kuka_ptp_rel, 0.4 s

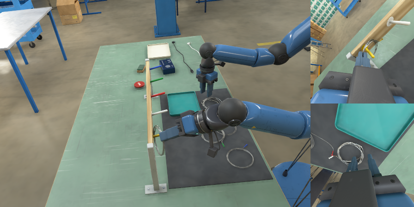R joints -4 39 66 0 -104 -39, 651 -175 906, 0 0 -100, 68 -73 0, 34. L joints 12 39 75 19 -57 -68, 823 305 1071, 86 -10 -50, -45 -62 -64, 2. Torso joints 683. Camera 755 860 1614, 12 -80 -59, -99 -8 -9

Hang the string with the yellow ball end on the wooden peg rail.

R: PTP_REL {A1 0.01, A2 0.09, A3 -0.22, A4 0.00, A5 0.11, A6 -0.01}
L: PTP_REL {A1 0.34, A2 -0.01, A3 -2.81, A4 1.03, A5 2.45, A6 -1.53}
L: GRIP(22.2)
